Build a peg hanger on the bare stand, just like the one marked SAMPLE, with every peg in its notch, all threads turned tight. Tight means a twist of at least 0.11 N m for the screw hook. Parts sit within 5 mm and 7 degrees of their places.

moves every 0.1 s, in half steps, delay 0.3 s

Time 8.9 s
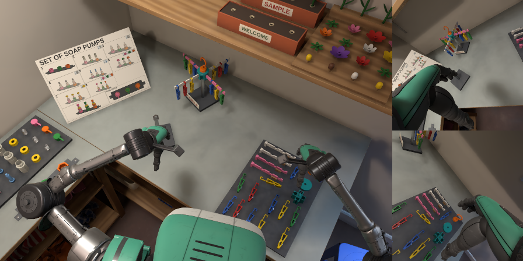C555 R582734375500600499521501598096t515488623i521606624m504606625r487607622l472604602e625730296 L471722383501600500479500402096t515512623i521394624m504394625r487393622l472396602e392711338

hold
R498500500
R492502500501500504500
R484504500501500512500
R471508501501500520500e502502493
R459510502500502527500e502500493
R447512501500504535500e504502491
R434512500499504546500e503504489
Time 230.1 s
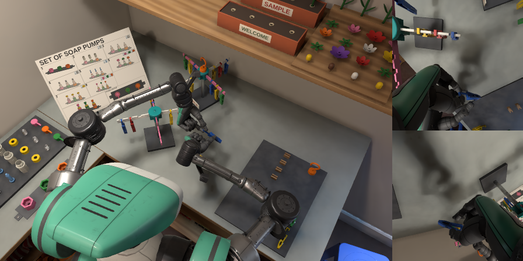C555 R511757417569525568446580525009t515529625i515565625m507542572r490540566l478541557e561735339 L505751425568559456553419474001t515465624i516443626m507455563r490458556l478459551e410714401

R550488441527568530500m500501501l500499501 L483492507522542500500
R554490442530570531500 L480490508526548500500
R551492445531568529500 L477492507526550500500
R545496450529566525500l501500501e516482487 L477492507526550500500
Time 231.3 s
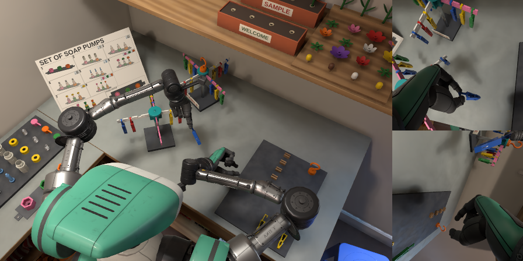C555 R534755383585551486504520598010t515530625i515565625m506544574r490540566l479539560e568712332 L492748429522582447499445416001t515465624i516443626m507455563r490458556l478459551e404710401

R536520449543574515500e491446482 L479494502525550499500e467500498
R535520452543576515500e496462478 L478492504525550499500e468498496
R535522452543576515500e506482476 L477490503525550499500e464500495
R532524451544576513500e514494471 L477492501526550500500e467504494
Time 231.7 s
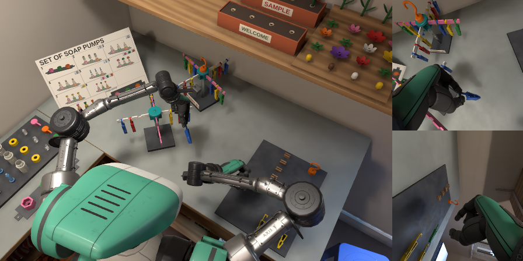C555 R542758371565568465551495586010t515530625i515565625m506544574r490540566l479539560e567696328 L487747430506590457469461413001t515465624i516443626m507455563r490458556l478459551e398710400

R529526450543574511500e522508468 L477494501526550500500e463504493
R528528450541574512500e531520458 L477492503525550499500
R526532453542576513500e536532449 L475494501525550499500
R524534452544576513500e538540440 L475492501525550499500
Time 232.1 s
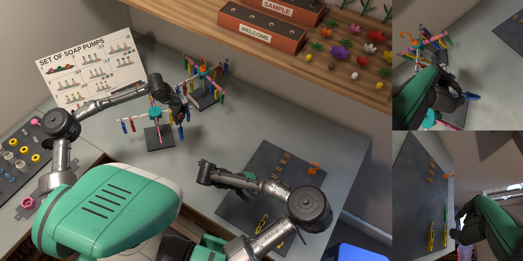C555 R548763361538584462588480544010t515530625i515565625m506544574r490540566l479539560e568691323 L482745431494597475439477424001t515465624i516443626m507455563r490458556l478459551e391710399

R524536452543574511500e538542429 L475494501525550499500
R522536452541572512500e531546425 L475494501525550499500
R517540457537566511500e526546425 L472498500523546499500
R513544467529550508500e518540441 L470504499519538499500
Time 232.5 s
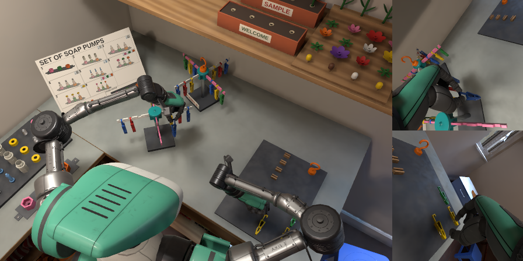C555 R552770352513596477598483487010t515530625i515565625m506544574r490540566l479539560e575696312 L477744433490599496416489447001t515465624i516443626m507455563r490458556l478459551e383711398

R507550480517530504500 L465518494511524500500
R503544492507514501500 L469524493504512500500
R500532500 L479520496
R498516501 L488510498
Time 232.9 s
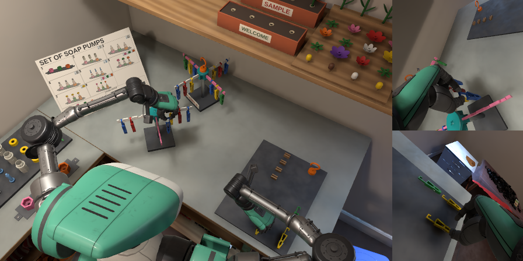C555 R555779344502600497585497447010t515530625i515565625m506544574r490540566l479539560e580705297 L471744434492599514404496473001t515465624i516443626m507455563r490458556l478459551e375713395

R500506500
hold
hold
hold
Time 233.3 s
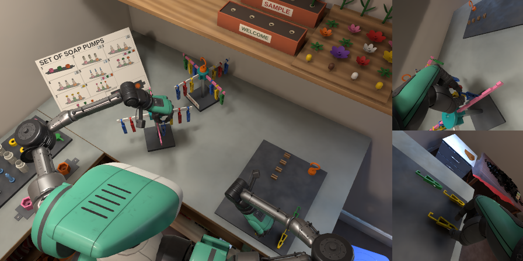C555 R555785344501600499583498444010t515530625i515565625m506544574r490540566l479539560e581708298 L467748433493598516403497476001t515465624i516443626m507455563r490458556l478459551e370716392

hold
hold
R500498500
R498498501
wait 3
R501504497 L496500500501500497500
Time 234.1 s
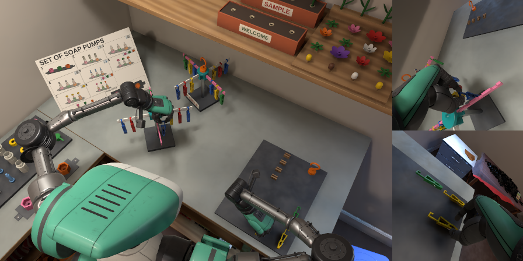C555 R555785344501600499583498444010t515530625i515565625m506544574r490540566l479539560e581708298 L467748433492599515403496476001t515465624i516443626m507455563r490458556l478459551e370716392

R501510497501500502500 L491500499500500496500
R501516497e500516496 L486500497499500492500
R502520499e502520499 L484500498498500490500
R502522499 L484504498
R500520500 L488508498
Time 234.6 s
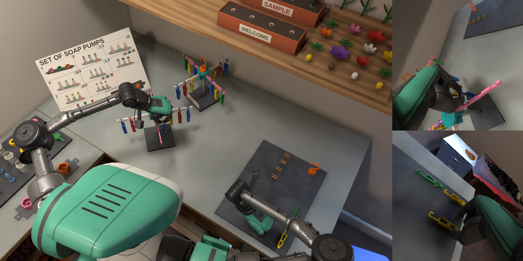C555 R555786344501600499583499444010t515530625i515565625m506544574r490540566l479539560e581708298 L466748433495599516403498476001t515465624i516443626m507455563r490458556l478459551e369716392

R500512500 L488506496
L486504497
L486502497499500498500
L490502497
